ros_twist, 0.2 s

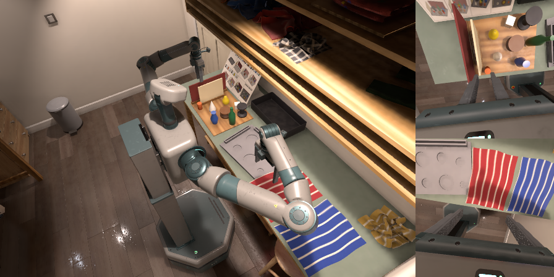R 370 -301 279, 0 0 -100, 0 -100 0, 128. L 439 560 259, 0 0 -100, 0 -100 0, 36. Base. Camera -90 -838 1318, 23 62 -75, 88 -46 -11

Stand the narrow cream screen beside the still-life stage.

right_twist: {linear: {x: 0.000, y: 0.000, z: 0.000}, angular: {x: 0.00, y: 0.00, z: 0.00}}
right_gripper: {position: 0.128}
left_twist: {linear: {x: 0.031, y: 0.011, z: -0.023}, angular: {x: 0.00, y: 0.00, z: 0.00}}
left_gripper: {position: 0.036}
cmd_vel: {linear: {x: 0.000, y: 0.000}, angular: {z: 0.00}}
